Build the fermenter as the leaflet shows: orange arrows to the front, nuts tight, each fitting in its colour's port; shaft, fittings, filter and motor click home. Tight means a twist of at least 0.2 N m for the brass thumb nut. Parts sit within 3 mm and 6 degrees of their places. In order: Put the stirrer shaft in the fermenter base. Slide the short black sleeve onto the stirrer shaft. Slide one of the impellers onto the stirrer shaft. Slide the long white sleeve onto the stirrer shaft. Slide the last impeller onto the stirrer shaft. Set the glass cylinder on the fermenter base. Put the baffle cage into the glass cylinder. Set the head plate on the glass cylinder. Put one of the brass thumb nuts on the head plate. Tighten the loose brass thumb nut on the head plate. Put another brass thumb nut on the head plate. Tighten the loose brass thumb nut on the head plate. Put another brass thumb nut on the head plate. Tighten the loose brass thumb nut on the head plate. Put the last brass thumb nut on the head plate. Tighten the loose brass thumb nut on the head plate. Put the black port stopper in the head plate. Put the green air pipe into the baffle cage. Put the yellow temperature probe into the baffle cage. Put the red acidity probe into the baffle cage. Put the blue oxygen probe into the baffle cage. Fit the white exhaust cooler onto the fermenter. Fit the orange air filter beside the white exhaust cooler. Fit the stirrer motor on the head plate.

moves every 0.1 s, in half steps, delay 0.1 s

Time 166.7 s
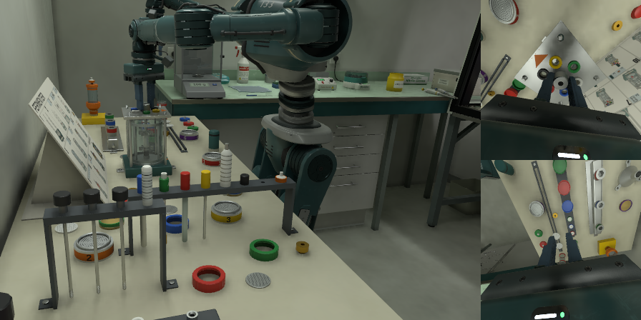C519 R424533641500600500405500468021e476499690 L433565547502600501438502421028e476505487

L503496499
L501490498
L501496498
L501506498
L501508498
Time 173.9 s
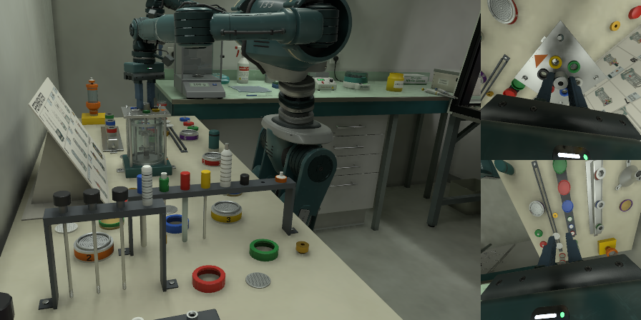C519 R424533641500600500405500468021e476499690 L433565547501600499438500421028e476505487

hold
L498510499
hold
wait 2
R501520478487502495540
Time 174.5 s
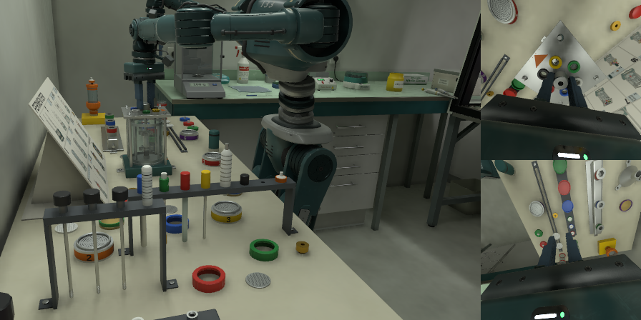C519 R424533641500600500405500468021e476499690 L433565547501600500438500421028e476505487

R504542454473504491540
R505558431461506487540
R507566421454506487540
R507570416451506485500
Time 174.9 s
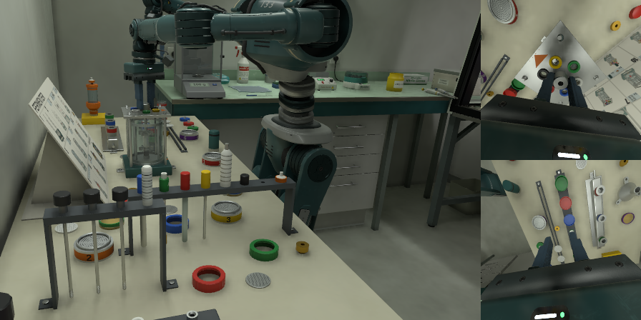C519 R425542630507598480404501471043e477501690 L433565547501600500438500421028e476505487

R507570416448506486500
R505568415448508486500
R505568415450508487500
R504568417449508489500
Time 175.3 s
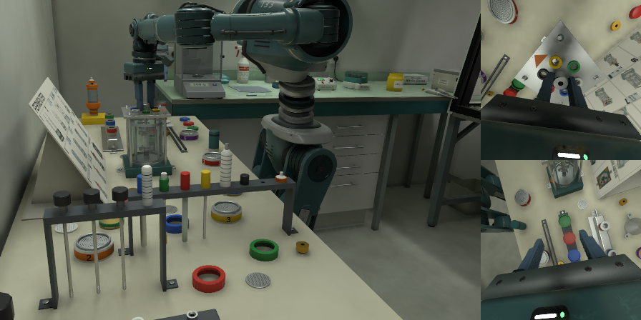C519 R427556613515583446403501475070e476504689 L433565547501600500438500421028e476505487

R506566418449506489500
R505566420449506489500e469538477
R503566419450508490500
R502562420449508491500
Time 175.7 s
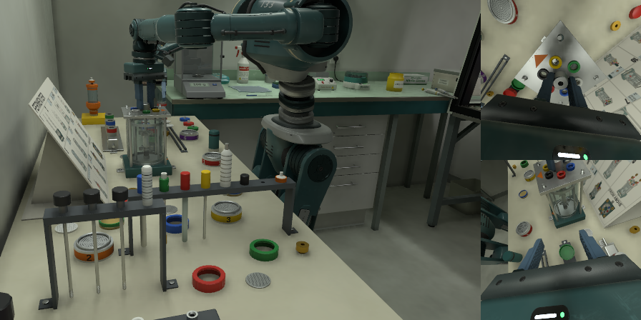C519 R428570595518556419402501479070e469513684 L433565547501600500438500421028e476505487

R505562424451506492500
R504554433456506493500
R503544444462506494500
R501534459473504496500
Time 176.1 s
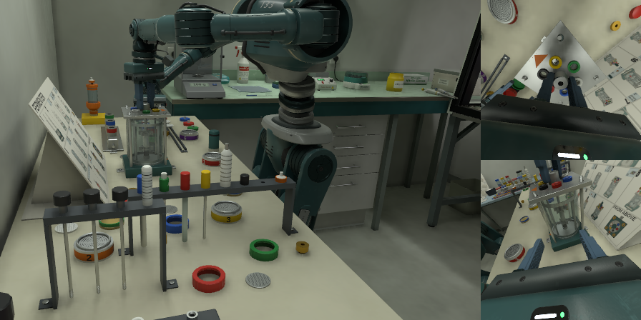C519 R429582580516524404401500483070e465531675 L433565547501600500438500421028e476505487

R500524472480502498500
R499512486489502498500
hold
hold
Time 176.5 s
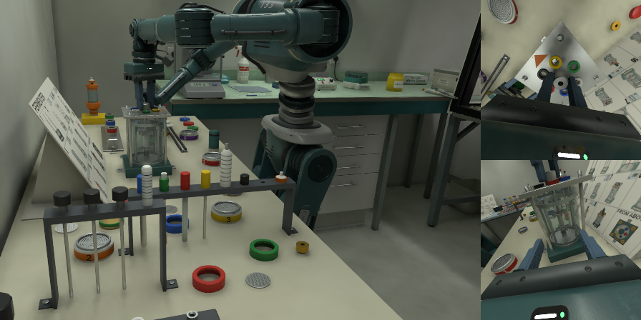C519 R429586575515511402401500485070e465537671 L433565547501600500438500421028e476505487

R500500500
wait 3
L497500501
L498490499
L500486500
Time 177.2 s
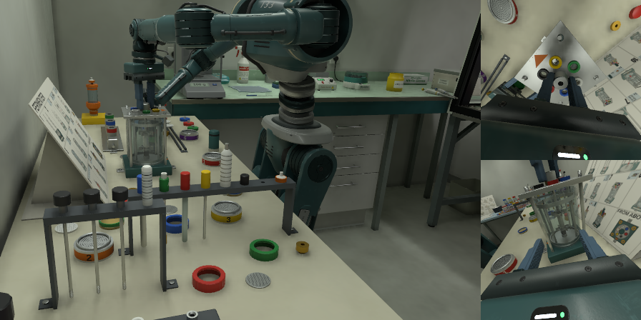C519 R429586575515512402401500485070e465537671 L433565547501600500438500421028e476505487

L502488501500498504500
L503494502
L503504502
R500500500 L502508501
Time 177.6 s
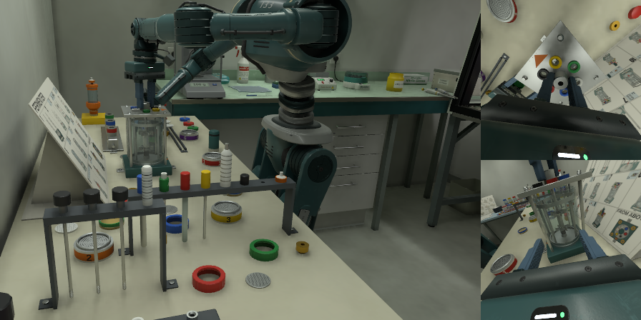C519 R429586575515512402401500485070e465537671 L433564547499600499439499421028e476505486

L502510501
hold
hold
hold
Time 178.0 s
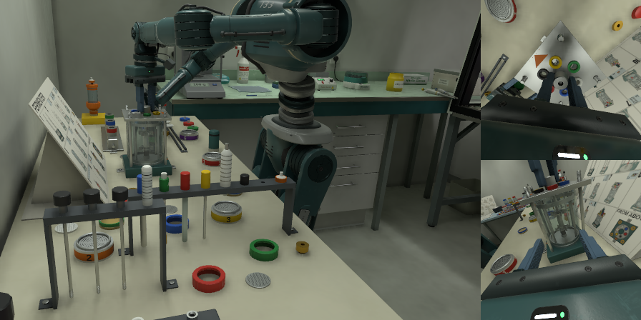C519 R429586575515512402401500485070e465537671 L433567547500600500439499421028e476506486

hold
hold
L500500500500500500510
L500498500500500500508
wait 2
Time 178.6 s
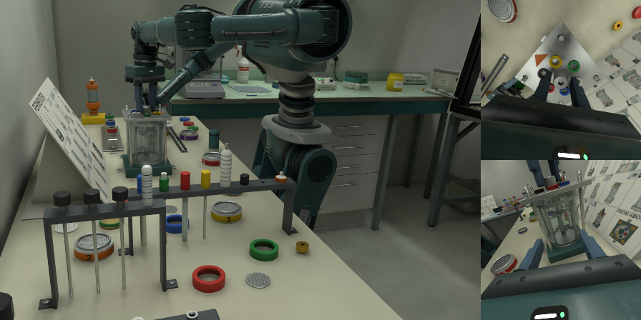C519 R429586575515512402401500485070e465537671 L433566547500600500439500421036e476506487

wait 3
L501502498
hold
L500502500
hold
